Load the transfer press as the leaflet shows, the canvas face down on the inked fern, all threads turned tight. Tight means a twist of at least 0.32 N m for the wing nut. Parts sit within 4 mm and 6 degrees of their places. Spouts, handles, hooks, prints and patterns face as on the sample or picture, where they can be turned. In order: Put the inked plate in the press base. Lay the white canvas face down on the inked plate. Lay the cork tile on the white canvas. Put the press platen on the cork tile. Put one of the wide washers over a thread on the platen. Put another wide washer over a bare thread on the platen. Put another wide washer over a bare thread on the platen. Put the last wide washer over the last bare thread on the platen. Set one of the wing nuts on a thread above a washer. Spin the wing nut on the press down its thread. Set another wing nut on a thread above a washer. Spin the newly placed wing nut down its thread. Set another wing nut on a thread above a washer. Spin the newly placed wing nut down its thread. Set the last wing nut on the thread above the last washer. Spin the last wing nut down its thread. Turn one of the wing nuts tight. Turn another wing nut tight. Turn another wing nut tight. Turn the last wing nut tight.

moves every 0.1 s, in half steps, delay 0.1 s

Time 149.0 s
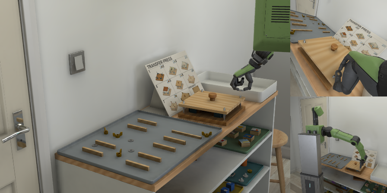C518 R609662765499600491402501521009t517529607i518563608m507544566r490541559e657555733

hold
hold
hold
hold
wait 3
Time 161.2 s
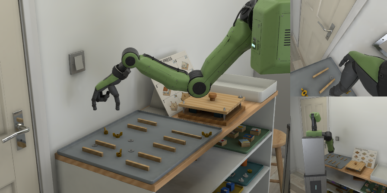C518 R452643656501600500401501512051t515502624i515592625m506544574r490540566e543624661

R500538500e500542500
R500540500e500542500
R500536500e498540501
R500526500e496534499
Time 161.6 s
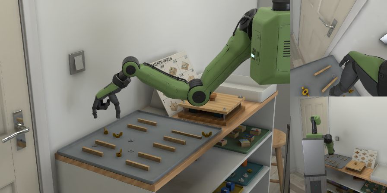C518 R452651656501600500401501512051t515502624i515592625m506544574r490540566e543632661

hold
hold
hold
hold
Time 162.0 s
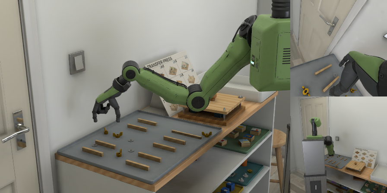C518 R452653656501600500401501512051t515502624i515592625m506544574r490540566e542634661

hold
R495506504499502496500
R488512510499506490500
R484524515498508486500
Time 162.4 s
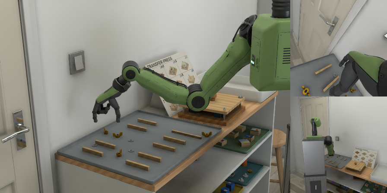C518 R451654657503600500401503513051t515502624i515592625m506544574r490540566e540633661

R481536520497510484500
R482550522497510484500
R482556522497512484500
R488554521497510484500
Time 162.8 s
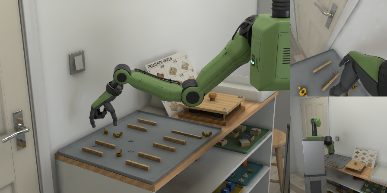C518 R448664661517599497404517521051t515502624i515592625m506544574r490540566e535628662

R493548517498508488500
R496542514498506492500
R499532509499504496500
R501518504499502498500
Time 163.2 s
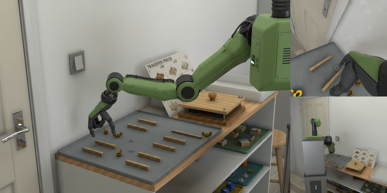C518 R447673664523597495406524525051t515502624i515592625m506544574r490540566e532624663

hold
R500500500
hold
hold
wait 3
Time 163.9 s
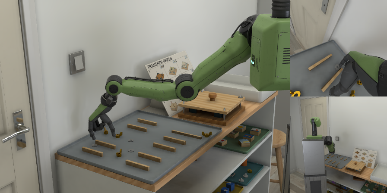C518 R447674664524597494406524526051t515502624i515592625m506544574r490540566e532624663

hold
R500514500
R501526502501500502500
R501528502
R501520502
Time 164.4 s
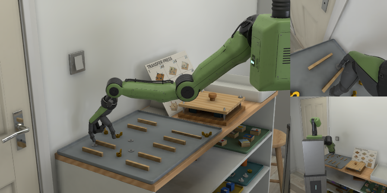C518 R447678665523597494406524526051t515502624i515592625m506544574r490540566e532625663

R500516500
R499514498
R498510494500500500500
R497506490
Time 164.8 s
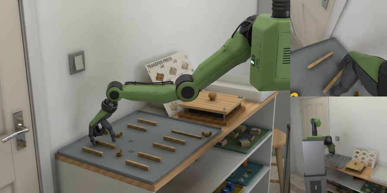C518 R447680664522597494406523526051t515502624i515591625m506544574r490540566e532624663

R497506484497498499500
R495506478
R495504470497496499500
R494502466497496499500i501501500
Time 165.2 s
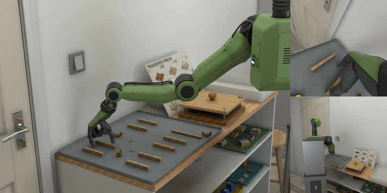C518 R446680661522597493406523524051t515502624i514591625m506544574r490540566e531624661

R495492476
R498484488
R499484496499500498500
hold
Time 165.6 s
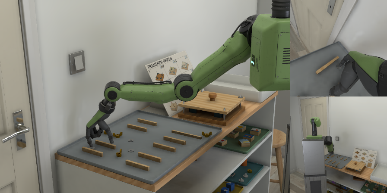C518 R445678657523597492406524522051t515502624i515592625m506544574r490540566e530623659

hold
hold
R490498503502496506500t501504497i500493492
R481496506504492513500t501509491i500488484
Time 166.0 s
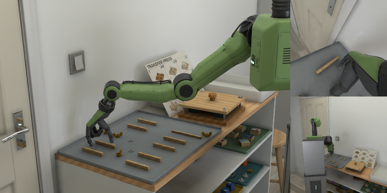C518 R444678657522597493405523521048t515503624i515589624m506544574r490540566e530622659

R473500508506490519500t501513483i501488484
R469508508505490522500t500510485i501490490
R471512509507490521500t500510491i501491497
R477514507506492519500t499503498i500498498
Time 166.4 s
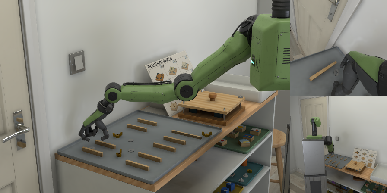C518 R438679659508600498401509515026t516518607i516573608m506544574r490540566e531623660

R485514505503494516500t501511497i502491497m500500498r500500498
R490514503504496511500t500503499i500498500m499500500r500500501
R497508503502498506500t501502500m500500501r500500501
Rt500499501m500500501
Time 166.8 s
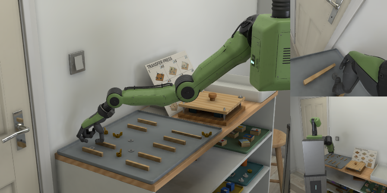C518 R435682661500600500401500512018t516524606i517569607m506544574r490540566e532624660

Rt501504499i501494498m500500499r500500499
Rt500501500i500500501m500499500r500500499
Ri500501501m500500501r500499500
Rm500500501r500500501
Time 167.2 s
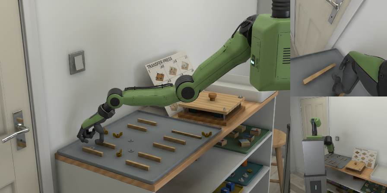C518 R435682661500600500401500512016t517525606i517568608m506543574r490540566e532625661

hold
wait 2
R498508501
R499518503
R501520502
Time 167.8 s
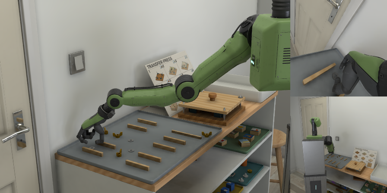C518 R435684661500600500401500512017t517525606i517569608m506543575r490540566e532624660

R501514502
R500510500
R500508500
R500508500
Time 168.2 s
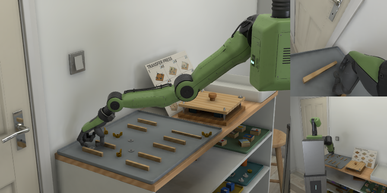C518 R435686661500600500401500512017t517525606i517569608m506543575r490540566e531623660

R500508500
R500508500
R499506498
R499506498
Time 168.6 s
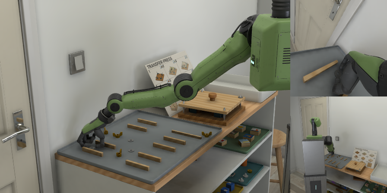C518 R435688661500600500401500512017t517525606i517569608m506543575r490540566e531623660

R500508500
R500506500500502500500
hold
Ri499501501
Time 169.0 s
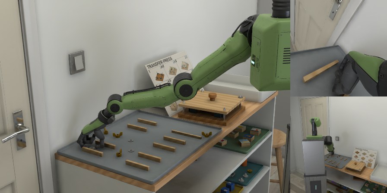C518 R435688661500600499401500512016t517525606i517568607m506543575r490540566e530622660

hold
Rt501504500i500497501
Rt501505500i500496501
Ri501495500
Ri500495500
Rt500502500i500495500
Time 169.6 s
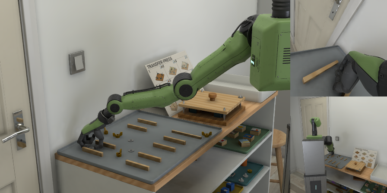C518 R434688661499600499401499512010t517529606i518564607m506543574r490540566e530622660

Rt500499500i500499500m500500499r500500499
Rt500501499i500498499m500500497r500500497
hold
Rt500503499i500497499m500500497r500500497
Rm500500497r500500497
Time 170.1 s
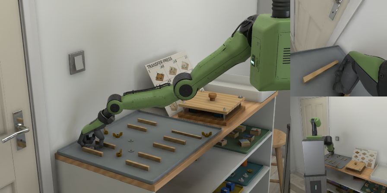C518 R434688661500600499401500512010t518528606i518564607m506543572r490540564e530622660

Rm500500497r500500497
Rm500500497
Rm500500497r500501498
R503502501
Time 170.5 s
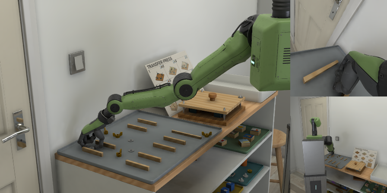C518 R435688661500600499401500512010t517529606i518564607m506544568r490540560e530622660

R503498501
R500494500
R500492500500500500500
R500490500
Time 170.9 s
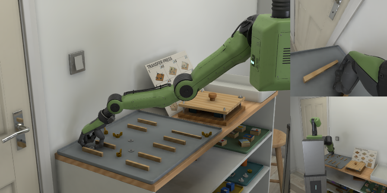C518 R435687661500600500401500512010t518529606i518564608m506543566r490541559e531623660

R500492500
R500490500
R500490500
R500488500
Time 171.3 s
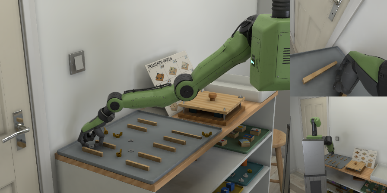C518 R435685661500600500401500512010t518529606i518564608m506543566r490541559e531624660

R500484500
R500478500
R500470500500500500500
R500468500
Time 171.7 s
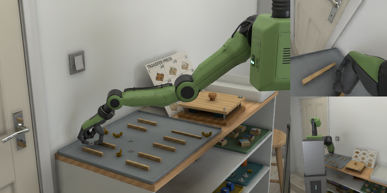C518 R435681661500600500401500512010t518529606i518564608m506543566r490541559e532624661

R502474499
R502484499
hold
hold
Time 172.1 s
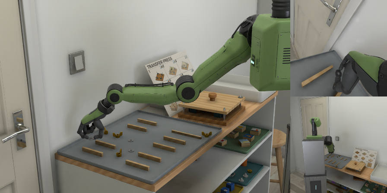C518 R435677661500600500401500513010t518529606i518564608m506543566r490541559e533625661

hold
R503490495500498500500
R508482493503496501500
R520480502503498501500
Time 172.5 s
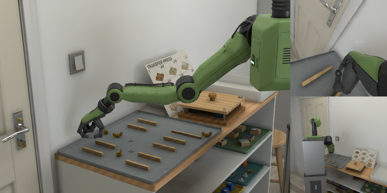C518 R436675660500600501401499511010t518529606i518564608m506543566r490541559e534626661

R533480517503504501500
R544482533502508499500
R555484544504512499500
R563486549504514499500
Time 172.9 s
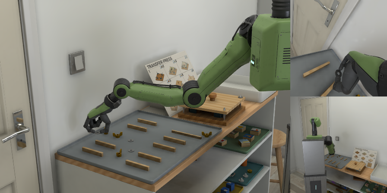C518 R444671666499600503401499516010t518529606i518564608m506543566r490541559e542633665

R570486552504516499500
R579486553504518499500
R586486555506518498500
R593486557508518498500
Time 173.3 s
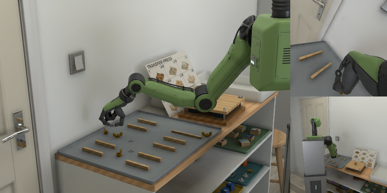C518 R461668678500600506404498528010t518529606i518564608m506543566r490541559e555641675

R597484558508520498500
R606486557509520495500
R611486556511520495500
R615486552513520494500
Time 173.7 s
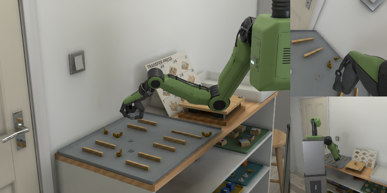C518 R486665691504599513410498543010t518529606i518564608m506543566r490541559e572644689

R616486550513520494500
R619488547514518491500
R620488544516518491500
R620488542517518488500
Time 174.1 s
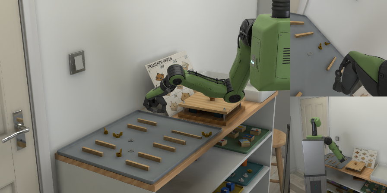C518 R508662700510597521415497553010t518529606i518564608m506543566r490541559e590638705

R619488541519516488500
R619486539519516488500
R616486537519516488500
R603488535519514488500
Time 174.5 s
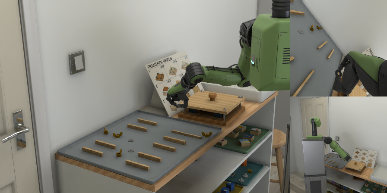C518 R534659709520593532421495562010t518529606i518564608m506543566r490541559e604624721

R585490532517512488500
R560494525514512491500
R538498520509510495500
R518500511
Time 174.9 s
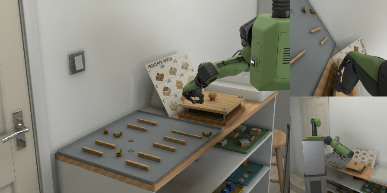C518 R548657714528588539426493567010t518529606i518564608m506543566r490541559e609612728

hold
R501500502
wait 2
R500500500500500500500
R500492500e500496500
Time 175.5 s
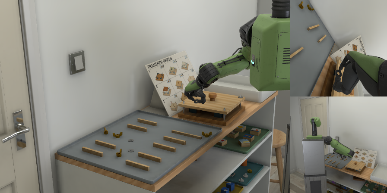C518 R549657715528587540427493568010t518529606i518564608m506543566r490541559e609611729

R500480500e500482500
R499464498e500466500
R500452500e498456501
R500444500e496452501
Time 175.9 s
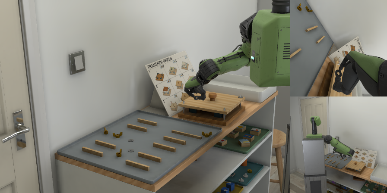C518 R549651715528587540427493568010t518529606i518564608m506543566r490541559e608605729

R500442500e496452501
R501450502e498454501
R501454502e500454500
R501454502e500454500
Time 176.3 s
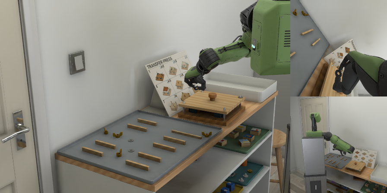C518 R549640715528587540427492568010t518529606i518564608m506543566r490541559e608594729

R501452502e498454501
R501452502e498454501
R501452502e500454500
R501458502e502454499
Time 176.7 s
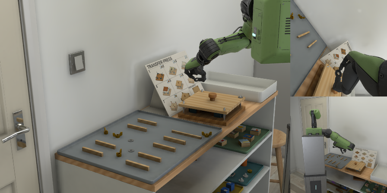C518 R549630715528587540427492568010t518529606i518564608m506543566r490541559e608584729

R501470502e504458499
R500484500e504478499
hold
hold
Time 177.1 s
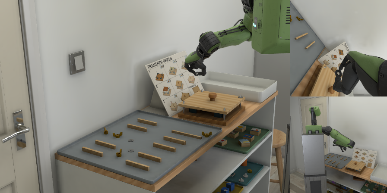C518 R549625715528587540427493568010t518529606i518564608m506543566r490541559e609579729

hold
hold
R511506503499506504500
R525514507499516509500
